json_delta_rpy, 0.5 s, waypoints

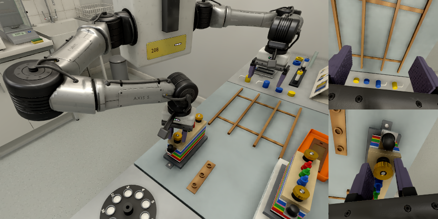R 407 -190 978, 0 0 -100, -78 -62 0, 35. L 441 201 1078, 0 0 -100, -97 -25 0, 94. Base. Camera 733 -476 1418, -64 46 -62, 58 81 0

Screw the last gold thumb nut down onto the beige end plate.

{"right": {"position": {"x": 0.2, "y": -0.3, "z": 0.6}, "rotation": {"roll": 0.0, "pitch": 0.0, "yaw": 69.8}}, "left": {"position": {"x": 0.1, "y": 0.0, "z": 0.3}}, "base": {"forward": -0.1, "left": 0.0, "turn_left": 0.0}}
